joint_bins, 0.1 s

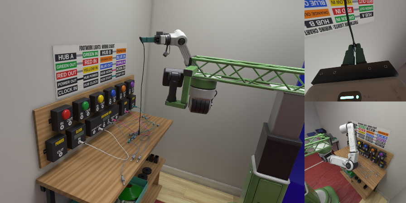R joints 77 97 -29 111 -81 60 -160, 717 -41 698, 86 50 -9, -50 86 0, 11. Torso joints 415. Base. Camera 210 1095 753, 32 -89 -33, -92 -37 9

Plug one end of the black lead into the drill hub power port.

125 128 129 125 129 126 124 0 128 128 128 128
